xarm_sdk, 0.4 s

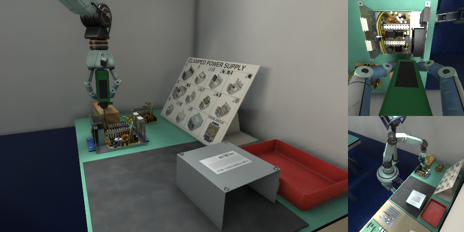R 337 285 152, 0 -3 -100, -87 49 -1, 40, tips 0 -28 146, 25 17 145, -23 12 145. Base. Camera 247 -522 330, 39 87 -31, 91 -41 1
arm.set_servo_cartesian([336.9, 285.2, 151.7, -179.2, -1.6, -119.1])
arm.set_gripper_position(239)
arm.move_thumb(0.0, -28.1, 145.6)
arm.move_index(24.9, 16.7, 145.1)
arm.move_middle(-23.0, 11.9, 144.9)
base.move(0.0, 0.0, 0.0)

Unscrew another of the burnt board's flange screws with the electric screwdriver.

arm.set_servo_cartesian([336.8, 285.1, 161.0, -179.1, -1.6, -119.1])
arm.set_gripper_position(148)
arm.move_thumb(0.0, 1.4, 131.0)
arm.move_index(-9.0, -4.7, 123.6)
arm.move_middle(11.0, -6.1, 121.9)
base.move(0.0, 0.1, 0.0)
